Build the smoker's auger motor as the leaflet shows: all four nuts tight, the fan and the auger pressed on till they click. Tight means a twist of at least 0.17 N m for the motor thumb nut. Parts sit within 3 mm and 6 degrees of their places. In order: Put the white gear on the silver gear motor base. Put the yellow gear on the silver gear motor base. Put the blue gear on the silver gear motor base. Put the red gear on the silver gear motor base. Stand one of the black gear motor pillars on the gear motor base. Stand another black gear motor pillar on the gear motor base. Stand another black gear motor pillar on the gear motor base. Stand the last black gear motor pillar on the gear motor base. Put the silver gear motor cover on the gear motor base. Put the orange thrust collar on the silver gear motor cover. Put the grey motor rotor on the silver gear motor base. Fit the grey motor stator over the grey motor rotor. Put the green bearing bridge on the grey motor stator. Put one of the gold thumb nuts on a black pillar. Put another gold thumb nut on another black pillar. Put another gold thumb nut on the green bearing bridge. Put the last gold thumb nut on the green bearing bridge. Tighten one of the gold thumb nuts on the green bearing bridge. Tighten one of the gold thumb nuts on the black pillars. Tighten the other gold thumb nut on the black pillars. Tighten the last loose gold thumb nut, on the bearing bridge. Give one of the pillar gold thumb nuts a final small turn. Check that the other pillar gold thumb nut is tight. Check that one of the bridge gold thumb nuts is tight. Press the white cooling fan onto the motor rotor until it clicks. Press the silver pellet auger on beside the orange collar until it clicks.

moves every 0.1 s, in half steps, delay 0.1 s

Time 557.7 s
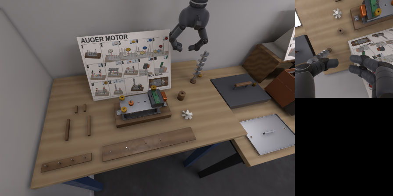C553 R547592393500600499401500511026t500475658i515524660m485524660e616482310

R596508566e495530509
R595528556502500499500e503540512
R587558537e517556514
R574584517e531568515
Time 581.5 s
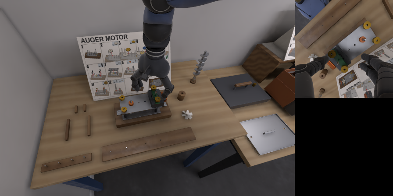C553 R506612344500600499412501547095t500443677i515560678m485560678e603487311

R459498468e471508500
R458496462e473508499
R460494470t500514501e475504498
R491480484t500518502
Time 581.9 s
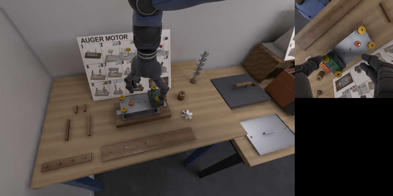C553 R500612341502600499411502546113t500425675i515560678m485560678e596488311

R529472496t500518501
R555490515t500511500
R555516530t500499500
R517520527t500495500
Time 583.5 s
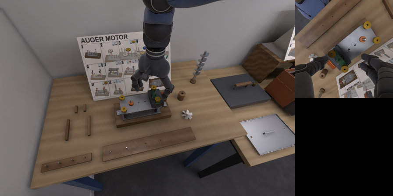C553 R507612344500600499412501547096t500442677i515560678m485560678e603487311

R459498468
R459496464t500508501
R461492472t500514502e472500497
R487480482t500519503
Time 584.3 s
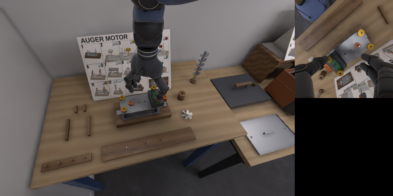C553 R503609341501600500412501547094t500444677i515560678m485560678e601486311

R472508515t500495499
R454500490e457502497
R459496468
R460494461t500507501
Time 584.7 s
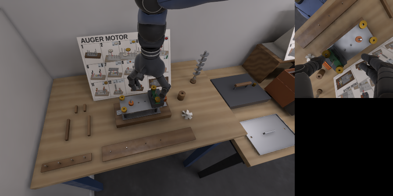C553 R503613345501600499412501547106t500432676i515560678m485560678e599488311

R458492466t500513502
R489482481t500518502
R525472491t500517502
R531474495t500508501
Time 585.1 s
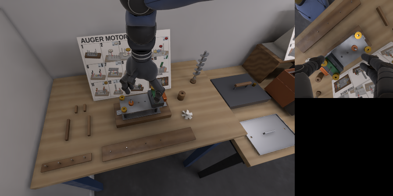C553 R498611339502600499411502546101t500436676i515560678m485560678e595487310

Rt500498500
Rt500495500
Rt500495499
hold
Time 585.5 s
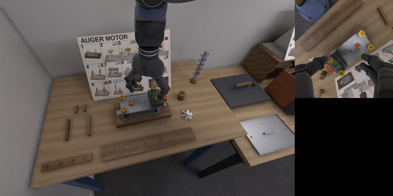C553 R502608339500600499412501547097t500441677i515560678m485560678e601485311

hold
R525514517t500499500
R544528533e525518506
R517524532
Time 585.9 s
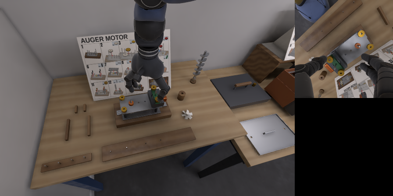C553 R503609340501600500412501547099t500438676i515560678m485560678e602486311

R474508516
R458500490
R462496469
R459496464t500508501
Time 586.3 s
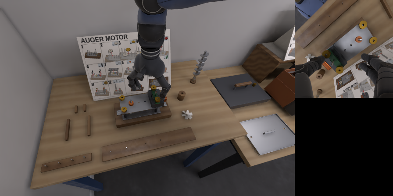C553 R503613345501600499412501547107t500431676i515560678m485560678e599488311

R460494470t500514502
R485478482t500518502e501492497
R516462493t500517501e534478498
R524466496t500507500
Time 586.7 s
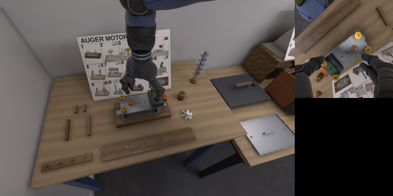C553 R497610339502600499412502547101t500437677i515560678m485560678e595487310

Rt500498500
Rt500494500
R497496497
hold
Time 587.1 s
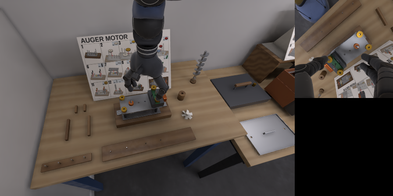C553 R501607339500600499412501547097t500441677i515560678m485560678e599484310

hold
R489486496500502500500
R474478492
R441480487500504500500
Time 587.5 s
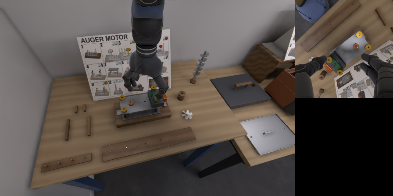C553 R500606339500600499412501548099t500438677i515560678m485560678e599484310

R411488483500504500500e414508491
R392500481500506500500e395514486
R395516482502506499500e397524485
R433550489e429542495
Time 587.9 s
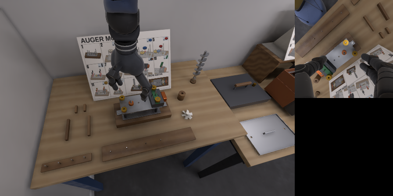C553 R483604336500600499414501551099t500438677i515560678m485560678e583484308

R475578494e468558506
R499572498e489552509
R500546500
R482522504
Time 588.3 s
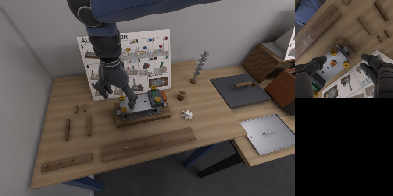C553 R474617335501600499414501552099t500438677i515561678m485560678e573493308

R463508506
R456500491
R461498472
R459498468501502502500t500510501
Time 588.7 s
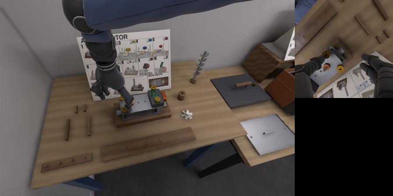C553 R469620336501600499414501551108t500429676i515561678m485560678e567496307

R461494476t500517502
R491480484t500521502e499492498
R529470496t500521502e539478509
R557490514t500513500e556492516
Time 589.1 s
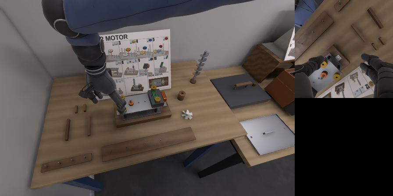C553 R463619331501600499415501552102t500436676i515561678m485560678e563496305

R560516530t500502500e545512517
R520520528t500494500
R474516516t500490501
R456504491t500493500
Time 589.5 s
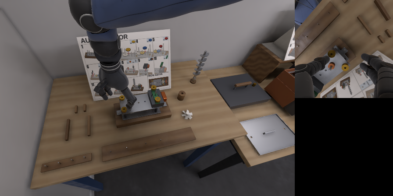C553 R472620336500600499415501552093t500444677i515561678m485560678e571495308

R460498470
R457496463
R458492471t500514502
R488478483t500520502
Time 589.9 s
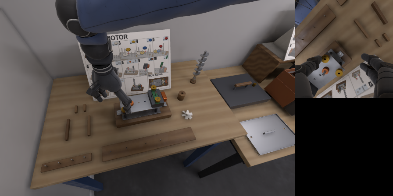C553 R466621333501600499414501551115t500423675i515561678m485560678e564497306

R529470496t500520502e536478508
R557490514t500513500
R558514526t500502500
R517520527t500495500
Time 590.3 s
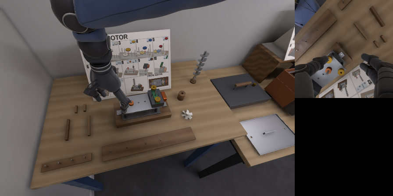C553 R469617332501600500414500552094t500444677i515561678m485560678e569494307

R473512517t500493500
R456502491
R459498468
R457496464t500508501e462506489
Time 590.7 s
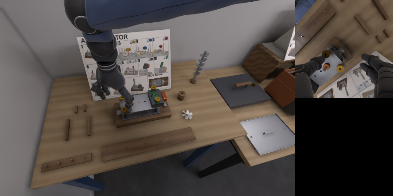C553 R469621337501600499414501552107t500430676i515561678m485560678e567497307

R457492473t500515502
R489478485t500519502
R529472496t500520502
R557490514t500513501
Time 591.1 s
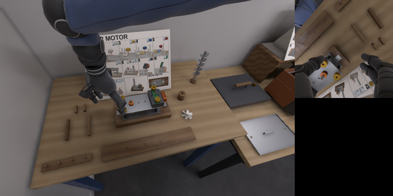C553 R463619331501600499415501552103t500435676i515561678m485560678e563496305

R556514527t500501500
R517518527t500495500e499516503
R472512515t500492500e463512491
R456502489t500495500
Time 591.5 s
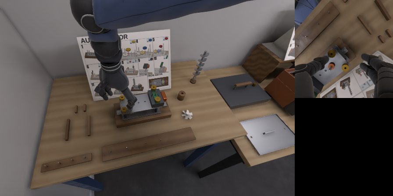C553 R473620336500600499415500552095t500443677i515561678m485560678e571496308

R459498468
R457496464
R460494474t500515501
R490480487t500519502
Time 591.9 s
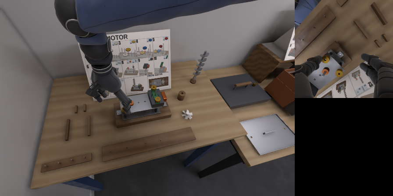C553 R466620333501600499414501551114t500424675i515561678m485560678e564497306

R529472496t500519501
R556490512t500513500e553490515
R558514526t500501500
R517518527t500495500
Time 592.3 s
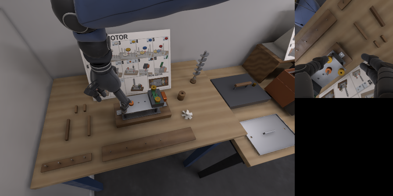C553 R469618332501600500415501552093t500444676i515561678m485560678e569494307

R473510517t500492500
R455502492t500495500
R457498469
R457498464t500508501
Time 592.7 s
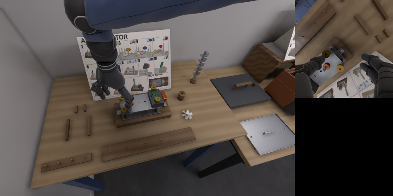C553 R469621337501600499414501552108t500430675i515561678m485560678e567497307

R460494474t500515502
R491482484t500520503e499492498
R528472494t500519502
R556490512t500513501
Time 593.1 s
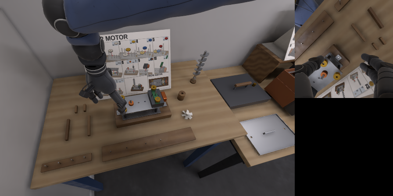C553 R464619331501600499415502552103t500435676i515561678m485560678e563496305

R556514527t500501500
R517520527t500495500
R473510517t500493499
R456502491e455508488
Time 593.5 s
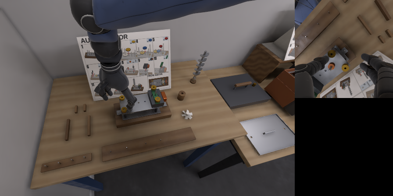C553 R472620336500600499415500552095t500443677i515561678m485560678e571496308

R459498468t500500499
R457496464t500507501
R459494472t500514502
R491482484t500519503
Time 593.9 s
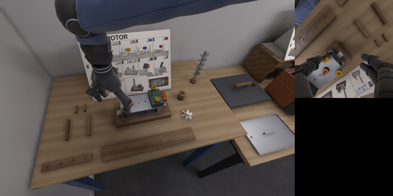C553 R466620333501600499414501551114t500424674i515561678m485560678e564497306

R528472494t500518502
R554490513t500512501e553490515
R556516527t500501500
R517518527t500495500
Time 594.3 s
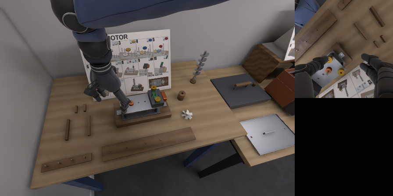C553 R469618332501600500414501552094t500444677i515561678m485560678e569494307

R473510517t500493500
R456502491
R459498468t500501500
R457498464t500508500
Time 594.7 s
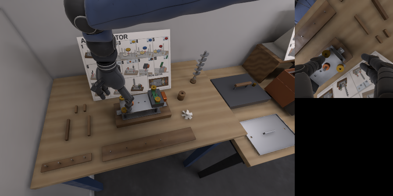C553 R469621337501600499414501552107t500430676i515561678m485560678e567497307

R460494474t500515501
R491482484t500519502
R525470491t500519502e534476507
R529474496t500512501e534480507
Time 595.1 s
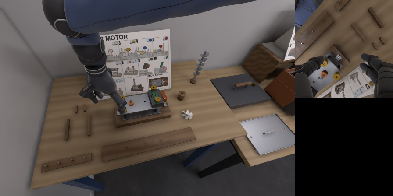C553 R464619331501600499414502552102t500435676i515561678m485560678e563497306

R513484494t500501500
Rt500494500
hold
Rt500495500
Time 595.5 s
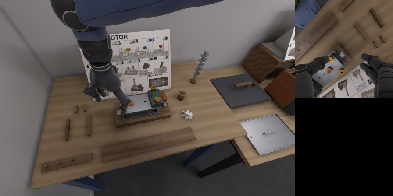C553 R467616331500600500415500552095t500443677i515561678m485560678e568493306

R501498497
hold
R503498497
R501498497
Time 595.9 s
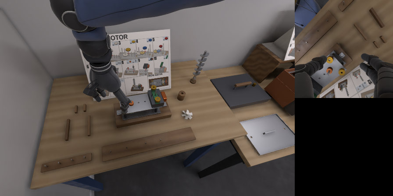C553 R467616331500600499415501552100t500438677i515561678m485560678e568493307

hold
hold
hold
R524514513
R542528529
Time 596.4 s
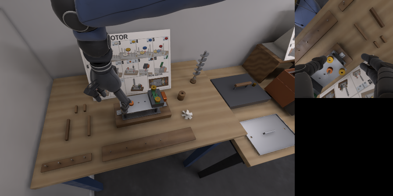C553 R467616331500600499415501552100t500438677i515561678m485560678e568493307

R519522531
R475508518
R458500490
R460498470
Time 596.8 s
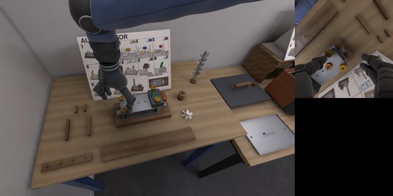C553 R470621337500600499415501552101t500436677i515561678m485560678e569497308

R457498464t500509501e465506490
R460494474t500515501e466502489
R489480485t500519502
R531472495t500518501
